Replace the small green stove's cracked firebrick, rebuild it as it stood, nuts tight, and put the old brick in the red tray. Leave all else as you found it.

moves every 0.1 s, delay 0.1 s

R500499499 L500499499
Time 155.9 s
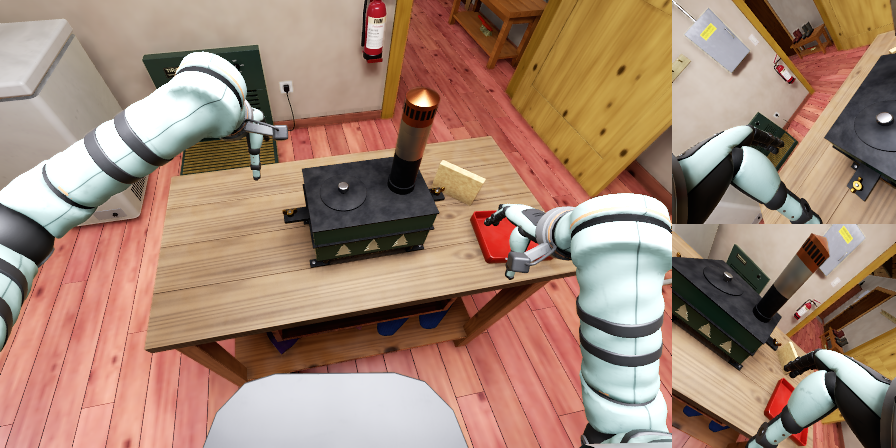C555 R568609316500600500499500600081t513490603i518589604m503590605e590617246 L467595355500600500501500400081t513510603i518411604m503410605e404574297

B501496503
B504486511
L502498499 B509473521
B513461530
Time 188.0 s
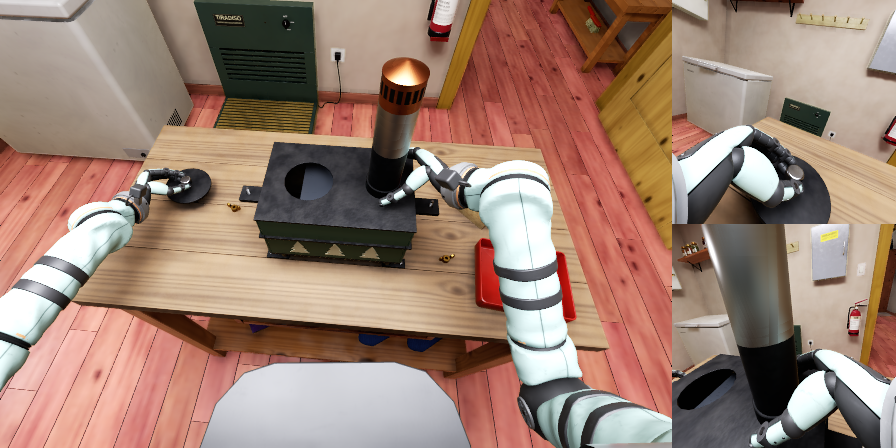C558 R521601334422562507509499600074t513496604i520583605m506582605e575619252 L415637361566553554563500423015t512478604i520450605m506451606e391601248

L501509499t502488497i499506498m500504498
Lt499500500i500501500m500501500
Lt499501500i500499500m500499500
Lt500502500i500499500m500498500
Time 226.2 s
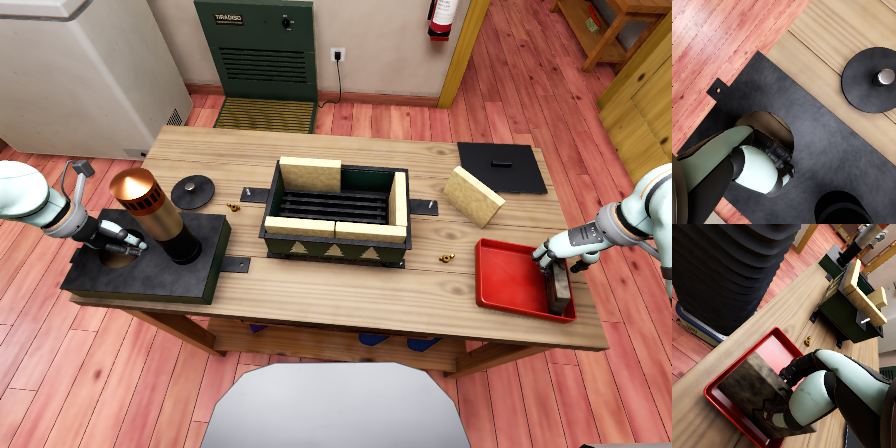C558 R600626305534594492409535521027t512519605i521560606m505559606e613602239 L409633318583555492555416496000t514458599i521449607m507450608e372543263

R495503500499499496500m500502500
R491505501499499495500t500496500i499504500m500504500
R487508501499499496500t500498500i499501500m500501500
R486511502500500498500t500495500i499505500m500504500
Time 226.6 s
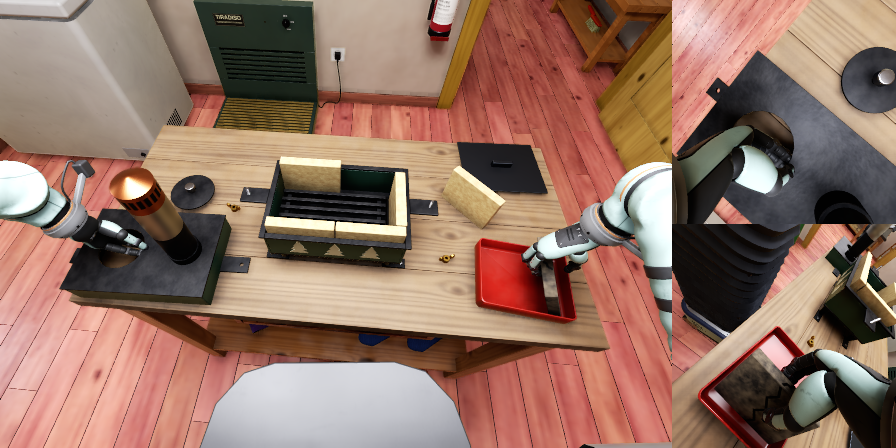C558 R596629306541591491411542518035t512516605i520564606m505564606e611603241 L409633318583555492555416496000t514458599i521449607m507450608e372543263

R488514502t500498500i500502499m500501499
R490516501500500500500t501494500i500506499m500506499
R491516500t501498500i500502500m500502500
R493515500500500499500t500494500i500506500m500506500e482513500
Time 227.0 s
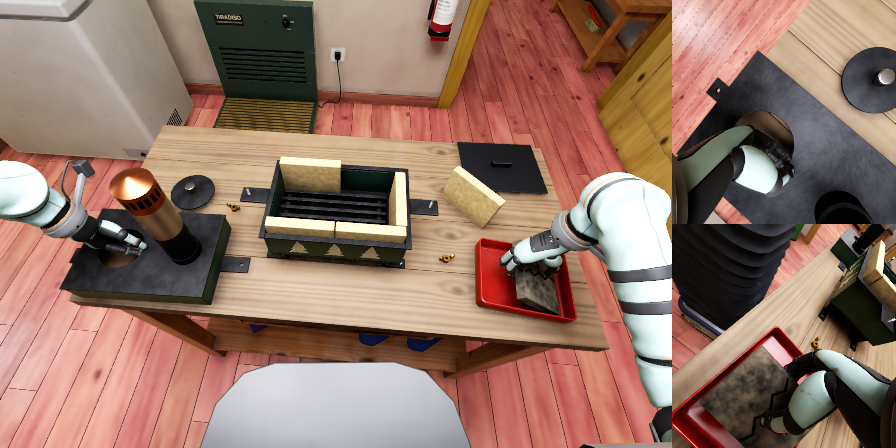C559 R591635307541591491411542519043t513512605i520569605m505568605e607607241 L409633318583555492555416496000t514458599i521449607m507450608e372543263

R495513500500500498500t500497500i500502500m500502500
R495507500t500493500i500505499m500505500
R496502500t500497500i500502500m500502500
R496499500501500501500t500495500i500504500m500505500
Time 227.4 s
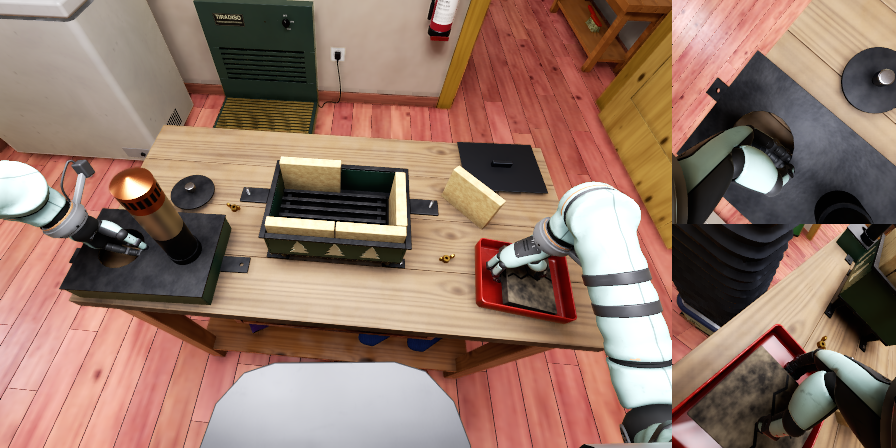C559 R589640307543590491412544518054t513507605i520575605m505573605e601611241 L409633318583555492555416496000t514458599i521449607m507450608e372543263

R497498500501500502500m500504500
hold
R500499499500500501500i500501500m500501500
Ri500498501
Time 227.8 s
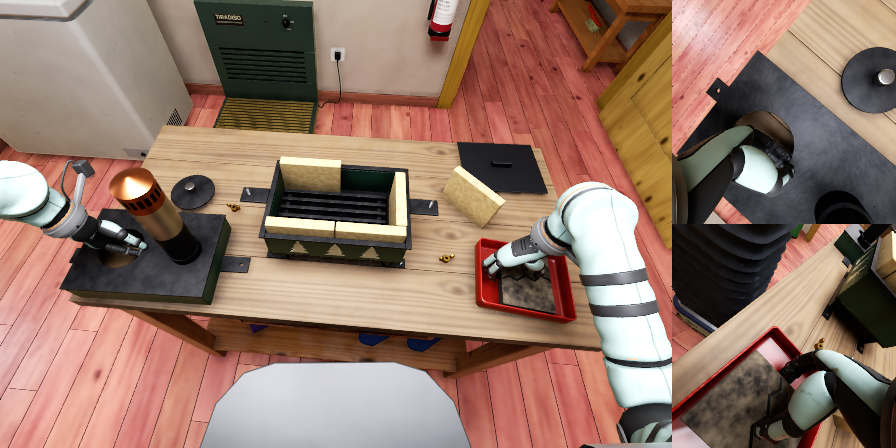C558 R587640308542590491412543519061t513504605i520578605m505576605e600611241 L409633318583555492555416496000t514458599i521449607m507450608e372543263

hold
R501496499500501500500i500498500
R501484499502506502500
R501471499504512504500t500502500m500497500e513491500
R501468501504515505500t500507500i500495500m500491500e513491502
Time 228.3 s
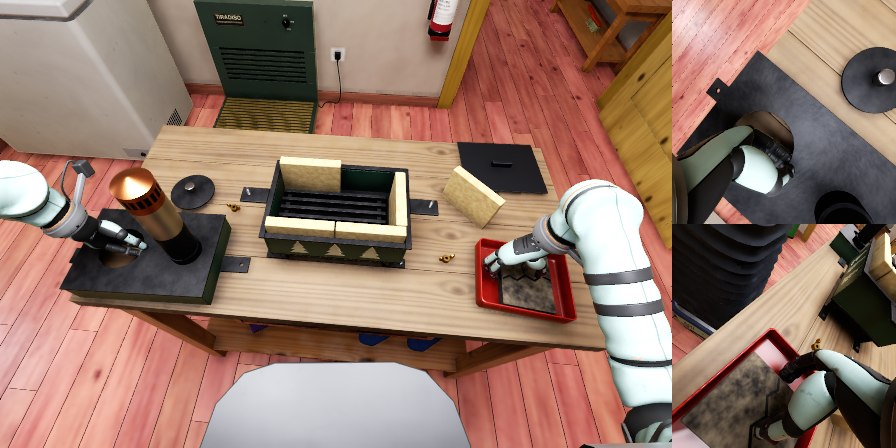C559 R587637308540591491412541523060t513503605i520575605m505577605e602610241 L409633318583555492555416496000t514459599i521449607m507450608e372543263

R500470504505516505500t500511500i500489500m500488500e510492504
R499478507505517505500t500511500i500488500m500488500e503497504
R499485509505517505500t500504500i500495500m500495500e497502503
R499488510505517505500t500503500i500495500m500497500e493504503
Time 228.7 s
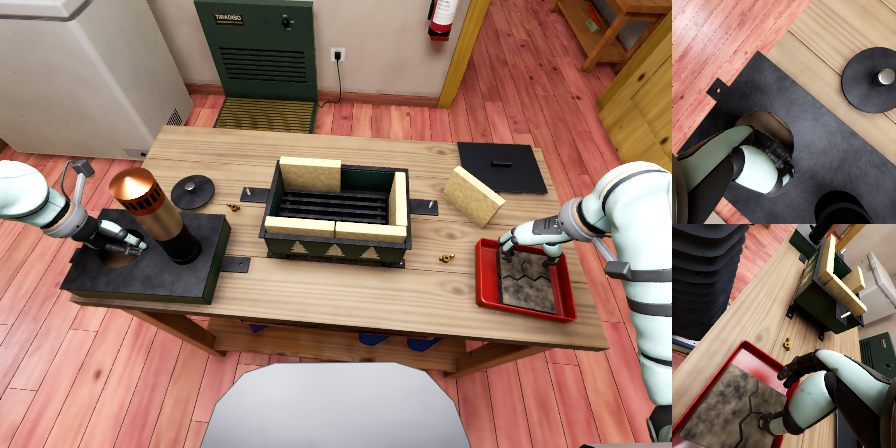C559 R586625310531595489418532547040t513513605i520566605m505565606e606607242 L409633318583555492555416496000t514458599i521449607m507450608e372543263

R498490510505517505500t500499500i500499500e491505504
R498490511505517505500t500505499i500496500m500496499e491506504
R497489511505517505500t500502500i500499500m500499500e491506505
R498489511505517505500t500506499i500497499m500497499e490506505
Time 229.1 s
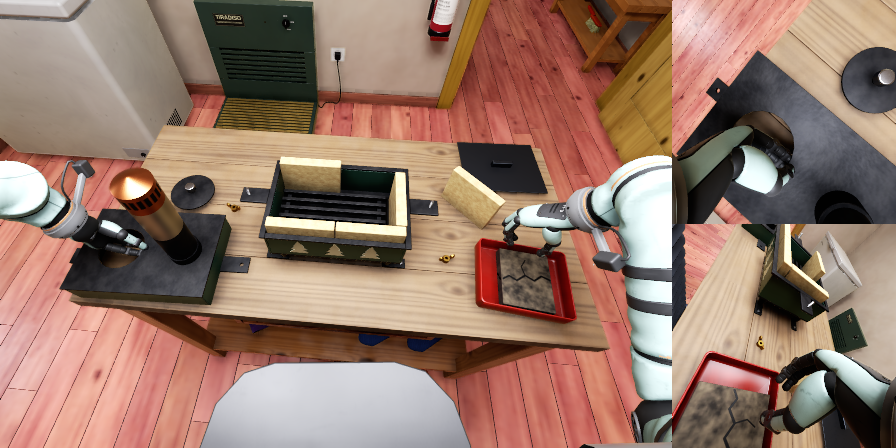C558 R585621315520597489431522569034t513515605i520562605m505562605e603609244 L409633318583555492555416496000t514459599i521449607m507450608e372543263

R498490511506517505500t500501500i500501500m500501500
R498491511506517505500t500499500i500501500
R497492511505517505500t500498500
R497492511505517505500
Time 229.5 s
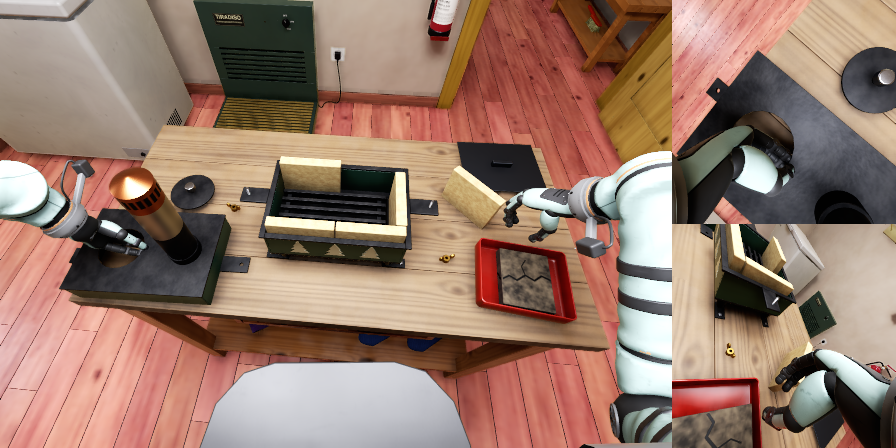C559 R583617321510599493451511586030t513518604i520561605m505561605e599611245 L409633318583555492555416496000t514459599i521449607m507450608e372543263

R497493511505517505500e483508505
R497494511505517504500e481508506
R497495511504517503500e484506508
R497496511502518501500e485504510
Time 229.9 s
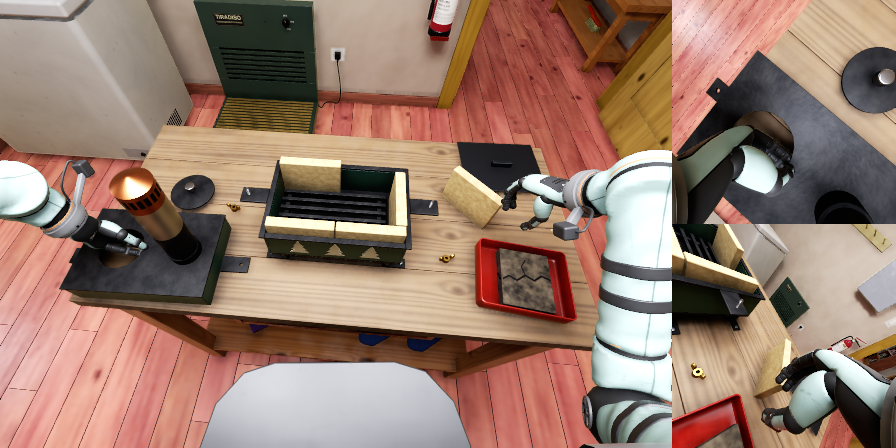C559 R581615326501600498475502597032t513517604i520562605m505561605e592614248 L409633318583555492555416496000t514459599i521449607m507450608e372543263

R497497511501518500500
R497497511501518500500
R497498510500518500500
R497498511500518500500
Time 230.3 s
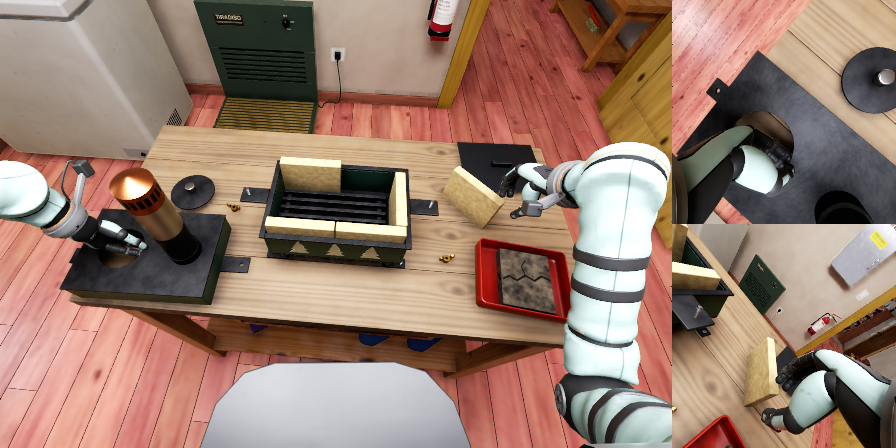C558 R579614333500600500506500600032t513517604i520562605m505561605e584616254 L409633318583555492555416496000t514459599i521449607m507450608e372543263

R497499512500518500500
R497499512500519499500
R497500511500519499500
R496500511501518500500e486497514
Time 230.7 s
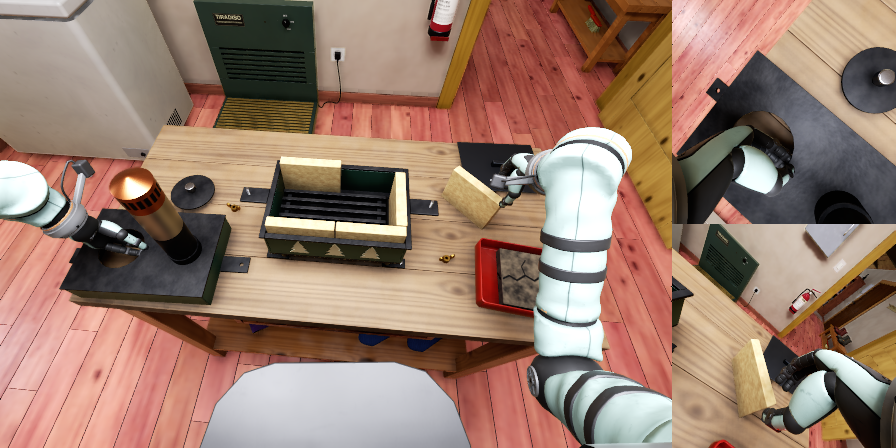C559 R578614338500600499534501594032t513517604i520562605m505561605e576616260 L409633318583555492555416496000t514459599i521449607m507450608e372543263

R496500512501518500500e494495514
R497500512500518500500e496494516
R498501511500518500500e497493517
R497501512500518500500e499492517
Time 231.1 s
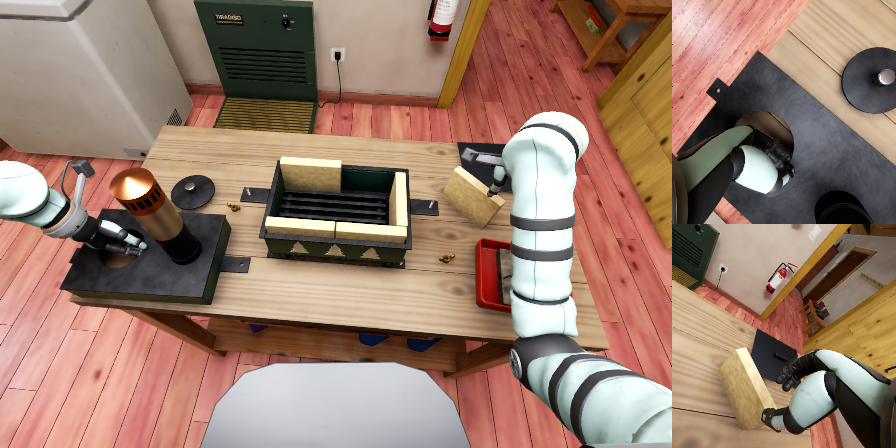C559 R576614344500600500556500583032t513517604i520562605m505561605e574614265 L409633318583555492555416496000t514459599i521449607m507450608e372543263

R497501511500518500500e495491517
R498506509501515500500
R498511506501510500500
R500507502500505500500
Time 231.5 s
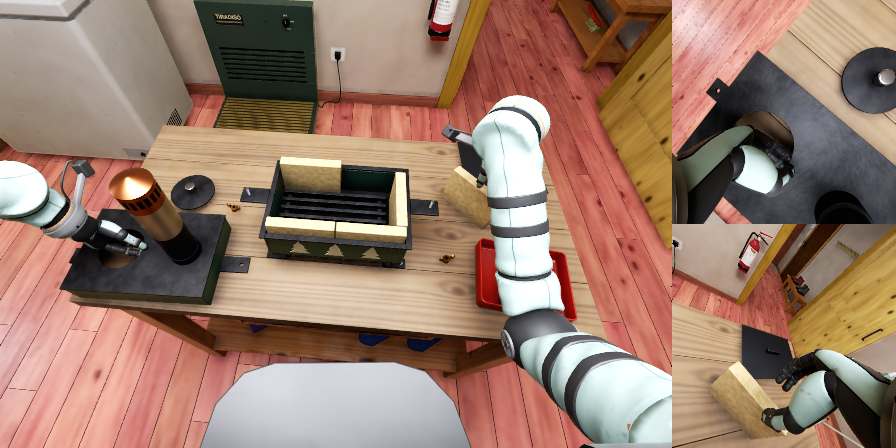C559 R574616349500600500576500565032t513517604i520562605m505561605e571611271 L409633318583555492555416496000t514459599i520449607m507450608e372543262

hold
R501499499
hold
hold
R501507499
